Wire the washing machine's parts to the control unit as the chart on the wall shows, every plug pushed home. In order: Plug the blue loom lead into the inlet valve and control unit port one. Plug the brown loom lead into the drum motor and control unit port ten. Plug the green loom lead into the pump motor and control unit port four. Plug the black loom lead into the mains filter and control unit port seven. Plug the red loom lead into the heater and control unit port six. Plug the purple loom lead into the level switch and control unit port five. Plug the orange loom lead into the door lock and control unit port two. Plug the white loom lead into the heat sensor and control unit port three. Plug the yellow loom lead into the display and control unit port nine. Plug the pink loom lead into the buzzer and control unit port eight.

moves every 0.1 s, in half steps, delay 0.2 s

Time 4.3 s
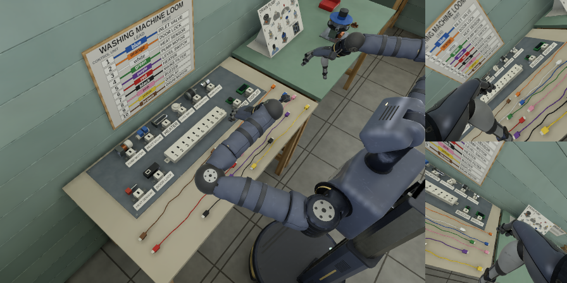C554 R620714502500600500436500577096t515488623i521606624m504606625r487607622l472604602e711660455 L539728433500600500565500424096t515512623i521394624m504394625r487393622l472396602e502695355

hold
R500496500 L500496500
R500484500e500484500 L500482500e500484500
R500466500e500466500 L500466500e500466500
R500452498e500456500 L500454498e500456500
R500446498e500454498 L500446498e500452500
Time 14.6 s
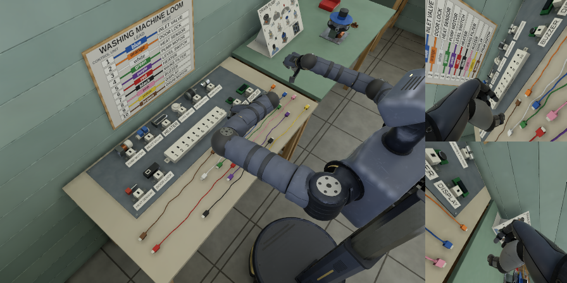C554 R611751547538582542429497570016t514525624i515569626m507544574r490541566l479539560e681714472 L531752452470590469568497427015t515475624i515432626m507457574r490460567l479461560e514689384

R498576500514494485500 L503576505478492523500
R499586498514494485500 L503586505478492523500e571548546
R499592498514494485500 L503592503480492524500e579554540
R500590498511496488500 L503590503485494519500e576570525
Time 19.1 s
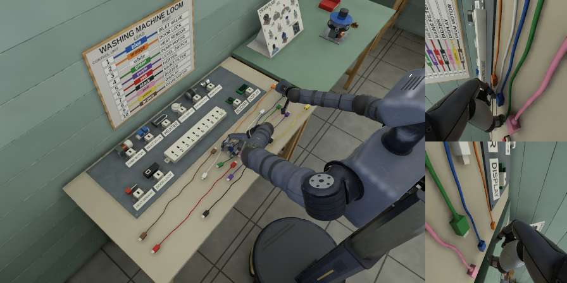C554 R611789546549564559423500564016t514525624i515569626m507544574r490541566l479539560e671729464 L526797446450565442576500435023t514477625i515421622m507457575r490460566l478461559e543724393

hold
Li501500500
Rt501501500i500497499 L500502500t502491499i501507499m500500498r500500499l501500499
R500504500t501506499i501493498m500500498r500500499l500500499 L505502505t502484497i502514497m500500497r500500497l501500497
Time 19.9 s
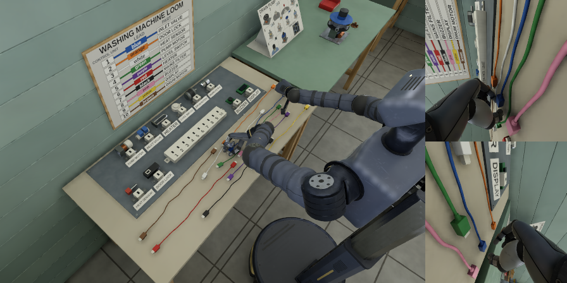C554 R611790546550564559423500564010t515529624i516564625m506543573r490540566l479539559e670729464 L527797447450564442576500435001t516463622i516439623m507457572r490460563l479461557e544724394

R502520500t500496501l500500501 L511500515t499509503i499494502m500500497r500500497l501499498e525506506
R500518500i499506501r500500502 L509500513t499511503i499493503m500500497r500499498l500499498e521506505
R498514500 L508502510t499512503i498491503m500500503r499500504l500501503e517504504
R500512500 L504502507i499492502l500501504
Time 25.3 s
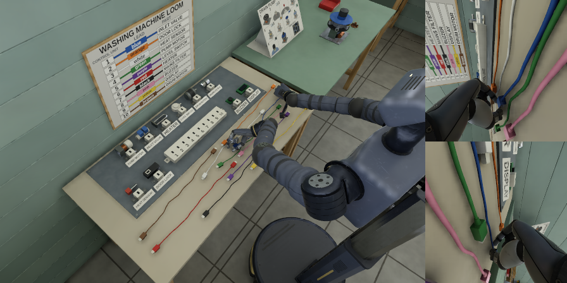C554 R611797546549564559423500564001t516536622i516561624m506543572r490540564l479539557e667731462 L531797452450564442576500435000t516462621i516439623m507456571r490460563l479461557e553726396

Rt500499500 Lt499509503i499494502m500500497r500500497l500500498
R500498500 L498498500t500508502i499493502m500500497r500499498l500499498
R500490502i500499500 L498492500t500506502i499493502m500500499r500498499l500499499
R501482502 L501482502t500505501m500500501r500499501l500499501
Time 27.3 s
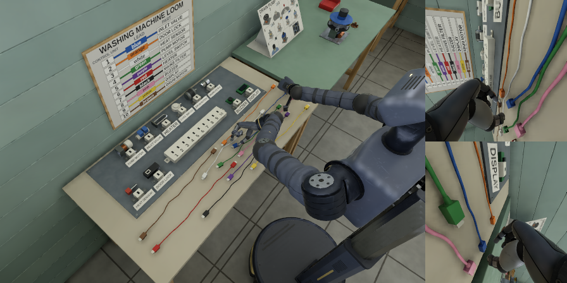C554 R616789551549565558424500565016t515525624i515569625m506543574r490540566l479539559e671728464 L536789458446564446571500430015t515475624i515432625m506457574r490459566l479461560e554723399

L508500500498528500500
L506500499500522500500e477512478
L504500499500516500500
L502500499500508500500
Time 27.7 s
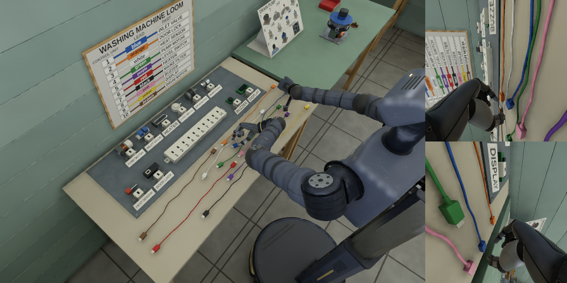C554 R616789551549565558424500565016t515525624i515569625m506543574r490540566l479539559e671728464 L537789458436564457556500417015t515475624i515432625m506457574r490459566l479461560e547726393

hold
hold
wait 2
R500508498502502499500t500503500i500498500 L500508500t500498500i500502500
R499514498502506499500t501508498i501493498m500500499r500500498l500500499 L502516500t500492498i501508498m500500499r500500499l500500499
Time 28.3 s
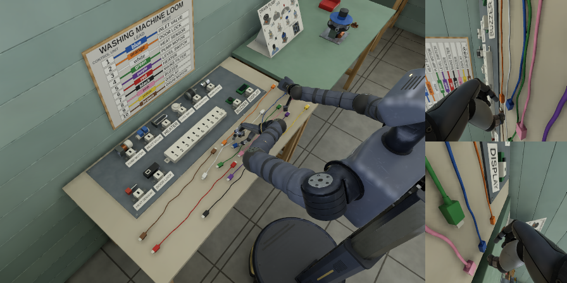C554 R616789551549565558424500565016t515525624i515569625m506543574r490540566l479539559e671728464 L538789458434564460551500414015t515475624i515432625m506457574r490459566l479461560e544727391

R496520499500506500500t500503500i500497500m500501500r500500499l501500500 L502520500t500498500i500503500m500499500r500501500l500501500
R498522500500504500500t501506499i501494499m500501498r500500498l500500499 L502522500502500500500t501493498i501507498m500500499r500500499l500500499
R500522500t500499500i500501500m500500501r500500501l500500501 L500522500t500500501i500500501m500500501r500500501l500500501
R500520498t499496501i499503501 L500518500t500503501i500497501
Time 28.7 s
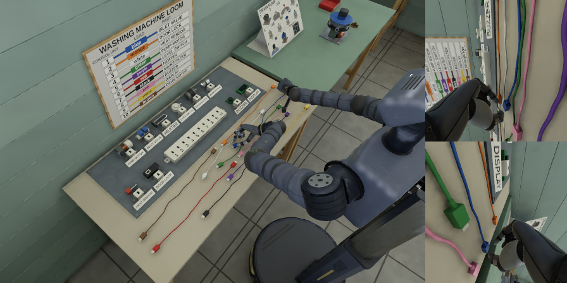C554 R615792551552564557426500567008t515530623i516564624m506543573r490540565l479539559e668729463 L538792458434564460552500414008t515470623i516437624m506457573r490460565l479461559e546728391

R500514500i499504501 L500514500i499496501e512514495
R498510500t500497501 L500510500e510514492
Le505508495
hold
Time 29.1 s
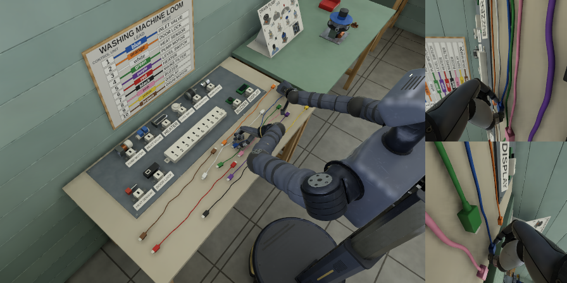C554 R616796551552564557427500568012t515528624i515566625m507543574r490540566l478539560e665731462 L538796458434564461552500414010t515471624i515435625m506457574r490460566l479461560e549730391

hold
Rt501506500i500496500 Lt500495500i500504500
Lt500494500
Rt500507500i500495500 Li500505500
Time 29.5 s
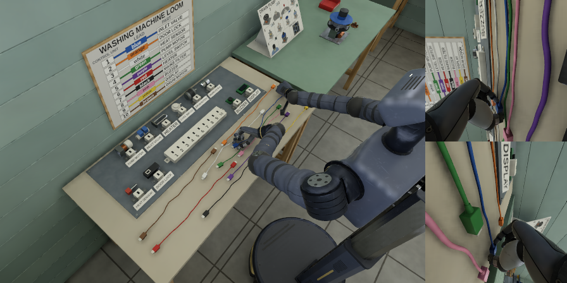C554 R615797551552564557426500568013t514527625i515566625m507543574r490540566l478539560e665731462 L538797458434564461552501414011t515472624i515435625m506457574r490460566l479461560e550731390

Rt501506500i501495500 Li501505500
Rt501502500i500499500 Lt501495498i501505498m500500499r500500499l500500499
Rt501508497i501492497m500500499r500500499l501500499 Lt502489496i502511496m500500497r500500497l501500497
Rt502515495i502486495m500500497r500500497l501500497 Lt502483494i502516494
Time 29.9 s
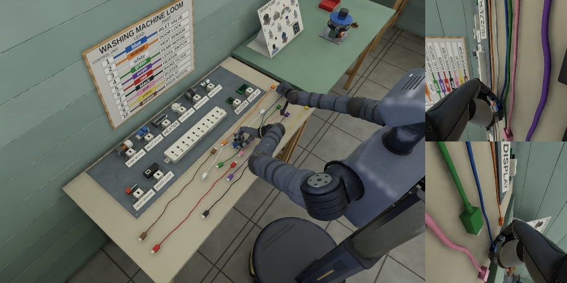C554 R615797551552564557426500568005t514532625i515563626m507543574r490540566l478539560e665731462 L538797458434564461552501414006t514468625i515438626m506457574r490460566l479461560e550731390

Rt502519493i503482493 Lt501490497i501509497m500500497r500500497l501499497
Rt502513496i502488496m500500497r500500497l501500497 Lt501493498i501507498m500500497r500500497l501500497
Rt501508498i501493498m500500497r500500497 Lm500500497r500500497l500500498
Rm500500497r500500497l500500498 Lm500500497r500500497l500500498
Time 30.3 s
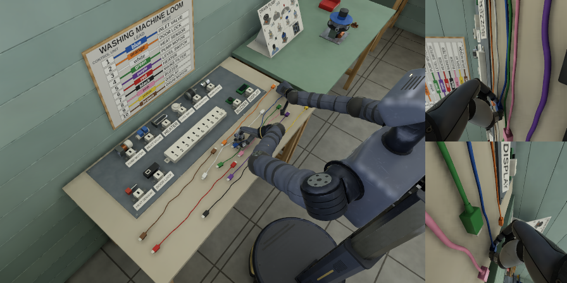C554 R615797551552564557426500568004t515534624i515561625m507543572r490540563l479539557e665731462 L538797458434564461552501414004t515467624i515439625m506456571r490460563l479461556e550731390

Rm500500497r500500497l500500498 Lm500500497r500500497l500500498
Rm500500497r500500497l500500498
R500498500 L500498500m500500497r499499498l500499498
R500484498m500500497r500501498l500501498 L500488500
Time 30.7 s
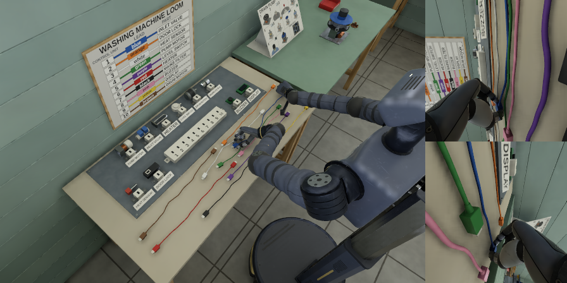C554 R615797551552564557426500568004t514533625i515562625m507544568r490540560l479539554e665731462 L538797458434564461552501414005t515468624i515439625m507456567r491460559l479461553e550731390

R500466498498500501500 L501474502500500498500
R497440497492502506500e536474521 L501452502504498493500m500499498r500499499l500499499
R497418497489502512500m500501498r499501499l500501499 L502436500510498486500
R494408492483502519500i501491497 L500428502515498479500t500491498i501508498r500499499l500499499
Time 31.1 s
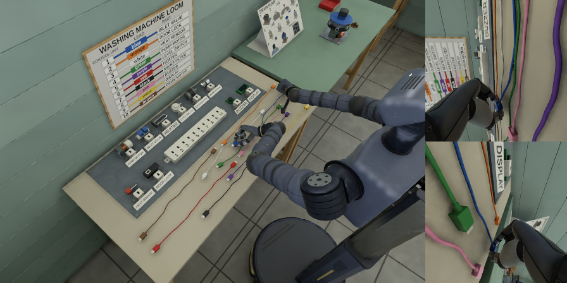C554 R615792551551565556427500568005t514533625i515562625m507544565r490541558l479540552e668730463 L538793459435565461552500414005t515468624i515439625m507456564r490459557l479460552e548731390

R489408487478502523500t502511496i502490497r500501499l500501499 L498426500519498474500t501490497i502510497r500499499
R480414479475502527500t502513495i502488496r500501499 L492426498519496472500t501488497i502512496e441476471
R471426468473504528500t502515495i502486496 L487430495522496470500t501486496i502514495r500499499e442478467
R461442458473504528500t502516495i502484495r500501499 L478436490522496470500t502485495i502515494
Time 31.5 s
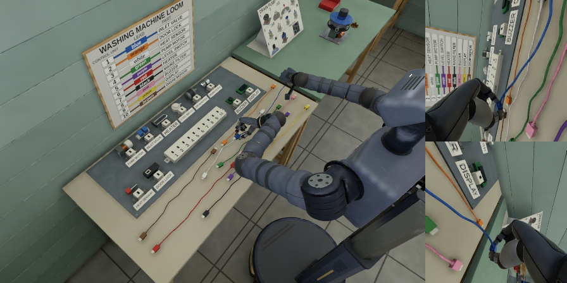C554 R613773548541579545428498569005t515533624i516562625m507545563r490542557l478542551e677723468 L539778459448580469553502415005t515467624i516439625m507455563r490458556l478458551e536727386

R454454450475504527500t502518494i503483494 L467442484522496470500t502486496i502513496
R450466445475504527500t502515495i503485495 L456452477522498470500t502485495i503515495
R447478440473502528500t501513496i502487496 L447462471520498470500t502486496i502513496
R445488437473502528500t501507498i501493498m500501499 L440474467520496468500t502489496i502512496
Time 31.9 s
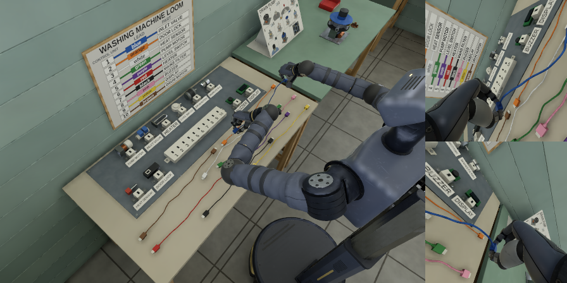C554 R604762538524593528430497572004t515534624i516561625m507545563r490543556l478542551e680719469 L534765457468593483556504417004t515467624i516439625m507455563r490457556l478458551e524723377

R445492437475504527500e491510496 L437486464522496468500t501493498i500507498
R445496437475504527500 L435492462522498470500i501507498e459492406
R445498437473502528500m500500501 L435496462522498470500e465488405
R447500438473502528500 L435498464522496470500e473488407
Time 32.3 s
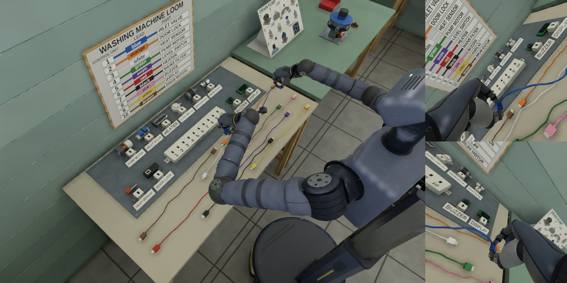C554 R591759523504600508432497574005t515533624i516562625m507546562r490543556l478542551e678721469 L521760450491600498558504419005t515467624i515439625m507455563r490457556l478458551e513723358

R447500440475504527500 L437500464522496470500e480486411
R449502440475504527500 L439502465522498470500
R453500446477502525500 L442502467521498472500
R465500459483502519500 L457500475515498479500
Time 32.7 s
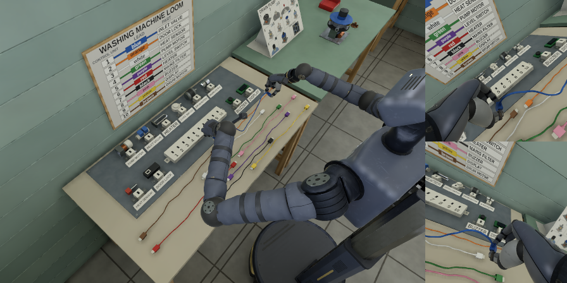C554 R578759509483598489435498576005t515533624i516562626m507545563r490543556l478542551e676726466 L508759443513598514561503421005t515467624i516439625m507455563r490457556l478458551e507720339

R477502474489502512500 L473500483509498488500
R488502489494500507500 L487500493505498495500
R499500498
R502500500
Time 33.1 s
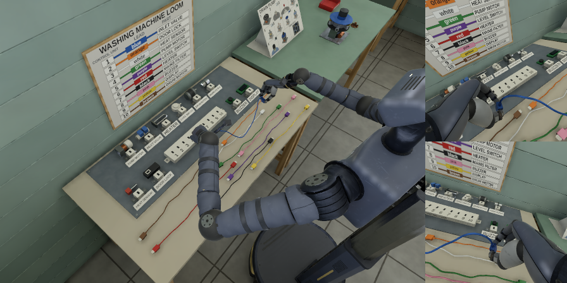C554 R571759500471593478436498577005t515533624i516562626m507545563r490543556l478542551e674730463 L500759439526593524562503422005t515467624i516439625m507455563r490457556l478458551e505717327

hold
hold
L500500500
hold
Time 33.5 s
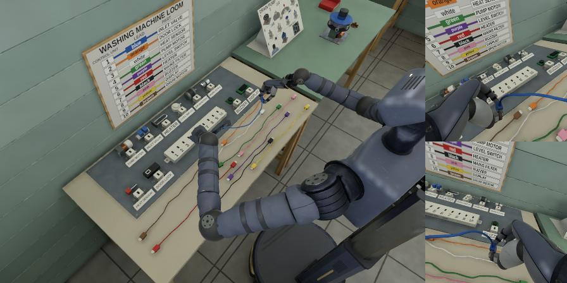C554 R571759500471593478436498577005t515533624i516562626m507545563r490543556l478542551e674730462 L500759439526593525563503422005t515467624i516439625m507455563r490457556l478458551e505717326

hold
hold
hold
hold
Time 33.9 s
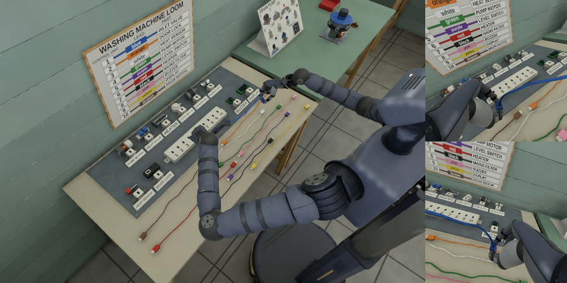C554 R571759500471593478436498577005t515533624i516562626m507545563r490543556l478542551e674730462 L500759439526593525563503422005t515467624i516439625m507455563r490457556l478458551e505717327

hold
hold
hold
hold
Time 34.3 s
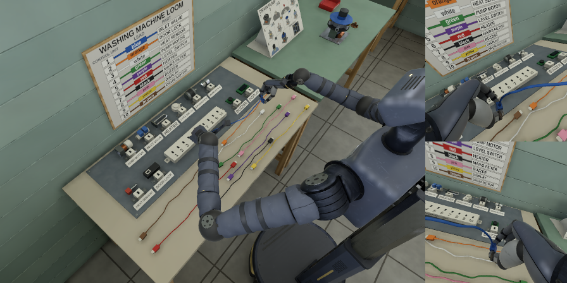C554 R571759500471593478436498577005t515533624i516562626m507545563r490543556l478542551e674730462 L500759439526593525563503422005t515467624i516439625m507455563r490457556l478458551e505717327

hold
B504500502
B513500506
B526500511
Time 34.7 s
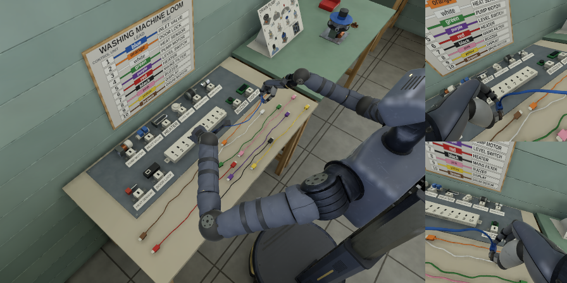C554 R571759501471593478436498577005t515533624i516562626m507545563r490543556l478542551e674730462 L500759439526593525563503422005t515467624i516439625m507455563r490457556l478458551e505717327

Rt502507498i500492497 L495504505499500498500 B538501516
B549501521
R493504502 B556501523
L498502500 B560501525
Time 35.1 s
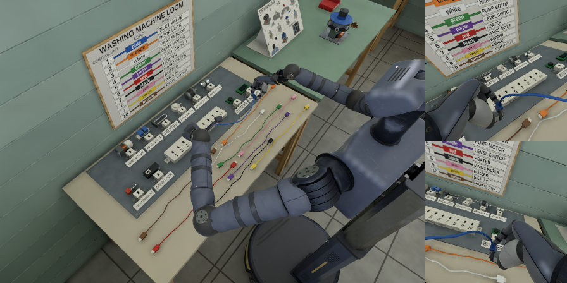C554 R557759508472593477433498574005t515533624i515562625m507545563r490543556l478542551e664730472 L490759443525593526566503425005t515467624i516439625m507455563r490457556l478458551e500717331

B562502527
B561502526
B556501523
B548501519
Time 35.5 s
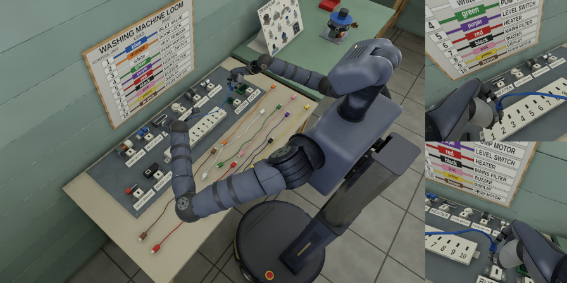C554 R529759523474593474427498568006t516533624i515561625m507546563r490543556l478542551e639730494 L466759453524593528572503430005t515467624i516439625m507455563r490457556l478458551e486717341

B538501516
R507494498 L505496497 B527500511
B514500505
hold
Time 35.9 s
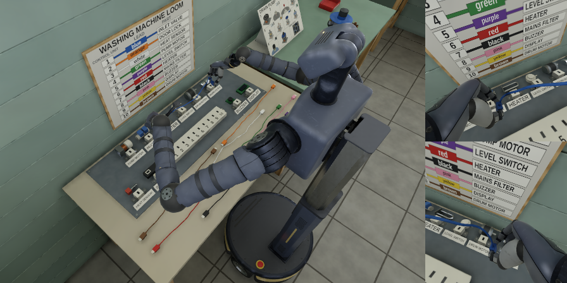C554 R507760532476593473423499564006t516533624i515562625m507546563r490543556l478542551e617730511 L449760459522593529575502434005t515467624i516439625m507455563r490457556l478458551e474717349

hold
hold
hold
hold
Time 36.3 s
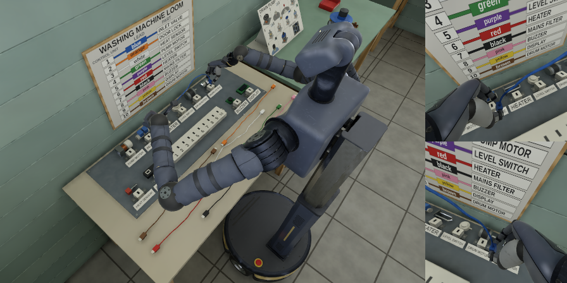C554 R506759533475593473423498564006t516533624i515561625m507546563r490543556l478542551e614730514 L448759459522593529576503435005t515467624i516439625m507455563r490457556l478458551e472717350

hold
hold
R501498496
R494500484t500508498i501492498 L496500499
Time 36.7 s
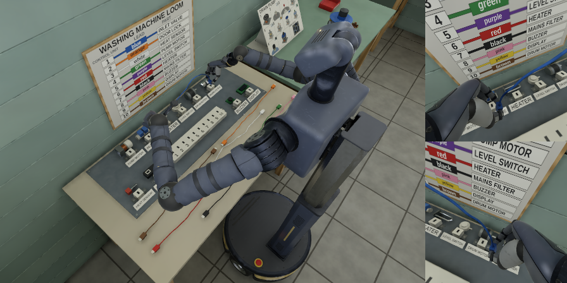C554 R505759533475593473423498564006t516533624i515562625m507546563r490543556l478542551e614730514 L447760460522593529576502435005t515467624i516439625m507455563r490457556l478458551e472717350

R485500468498500501500 L490500500502500499500
R472500444 L482500500503500497500
R461502423497502503500 L474500498505498497500t502493498
R456502409497502505500 L471500499505498495500
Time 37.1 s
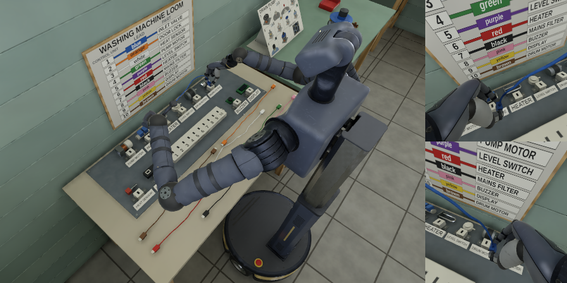C554 R503759528475593472423498564006t515533624i515562625m507546563r490543556l478542551e613731513 L446760460523593530576503435005t515467624i516439625m507455563r490457556l478458551e472717350

R455504405495502505500 L472504497505500495500
R456504403495500505500 L471504499505500495500
R454504402495500505500 L471504501505498495500
R453506404495502505500 L471504501507498496500
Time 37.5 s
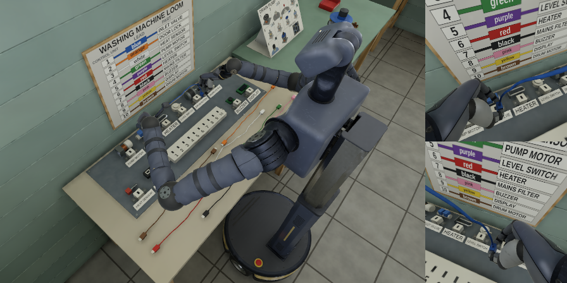C554 R493760508471591469424498565006t515533624i515562625m507546563r490543556l478542551e606737507 L440760459526591533576502435005t516468624i516439625m507455563r490457556l478458551e472717351

R455510405495502505500e457520455 L471508499507498496500
R455510405492502506500e460518453 L472512497508498494500
R455512405492502506500e459518447 L471512499508498494500
R455518405492502506500e461518441 L473516500508498494500
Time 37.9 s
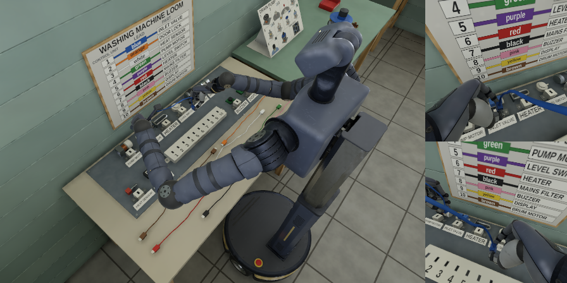C554 R483761487468588466425498566006t515533624i515562625m507546563r490543556l478542551e596742497 L434762460529588538577502436005t516468624i516439625m507455563r490457556l478458551e472718352

R455520407492502508500e464518438 L473518502508498492500
R457526407492502508500e470518435 L475526500511498490500
R460534412491504510500e473510448 L475534502513498491500
R462544421489504510500e475498475 L481546504511498490500
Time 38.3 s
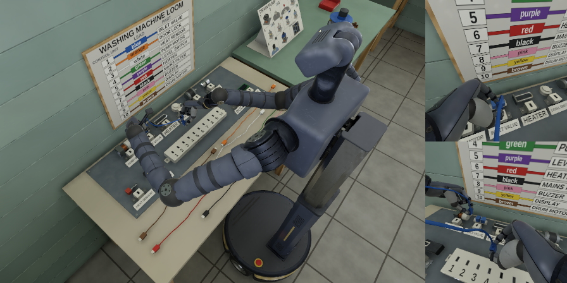C554 R473765466462584461426498567006t515533624i515562625m507545563r490543556l478542551e588746484 L428765460534583544578501437005t516468624i516439625m507455563r490457556l478458551e472719355

R468550435489502510500t501510497i502490497e477490494 L487550503511498490500t500492498i501509497
R479544458492502508500t501512497i502488496e483488502 L491546504508498492500t500490497i501510496
R489532477t501513496i502486495e489490503 L495534503t501488497i502512496
R496518491t501515495i502485495e493496502 L500516502502500500500t501485496i502513496
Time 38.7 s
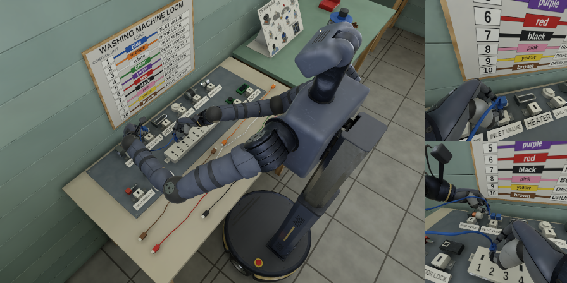C554 R465775450456578456427498569005t515533624i516561625m507546563r490543556l478542551e582746477 L424775461539576551579501438005t515468624i516439625m507455563r490457556l478458551e475725360

Rt501510497i502491497m500500499e498498501 L502504500t501487496i502511496
Rt501507498i501492498 Lt501492498i501507498
Li501508498
Ri501492498
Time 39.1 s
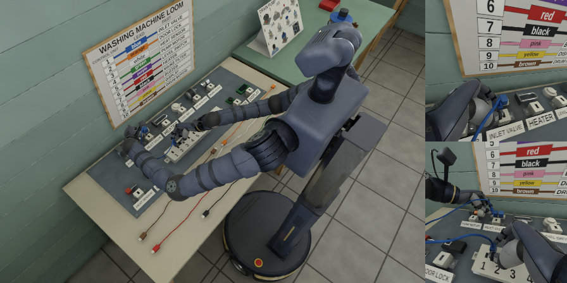C554 R464778448455577455428498569005t514533624i516561625m507546563r490543556l478542551e580745478 L424778461540575552579501439005t515467624i516439625m507455563r490457556l478458551e476727363

Rt501508498m500500501 L500500500
hold
hold
hold
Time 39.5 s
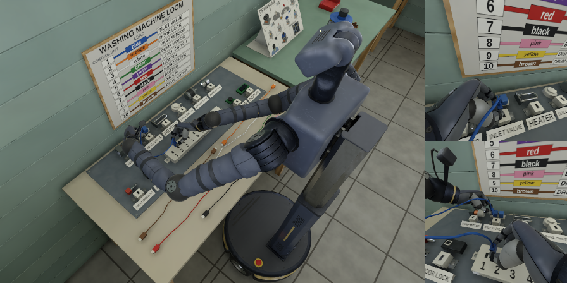C554 R464778448455577455428498569006t514533624i516561625m507545563r490543556l478542551e580745478 L424778461540575552579501439005t515467624i515439625m507455563r490457556l478458551e476727363

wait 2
R497502495498500500500e495496503 L503500503
R492504490e489492503 L509502506498500500500
R489506485498498501500e485490501 L512508511498502501500
R488510483498498501500e484490498 L514510512497502503500
